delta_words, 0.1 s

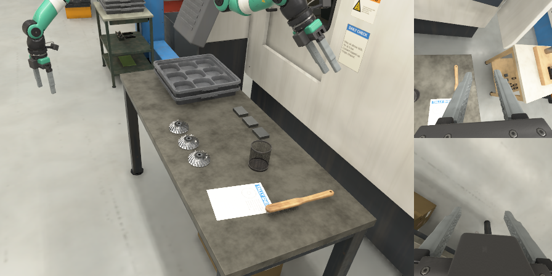R -643 717 1334, -1 100 -1, -82 0 57, 80. L 357 397 911, 61 76 -22, 28 -47 -83, 40. Base. Camera 1627, 2 58 81, 100 -4 0

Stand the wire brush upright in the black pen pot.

R down 27 L down 28 B500500500
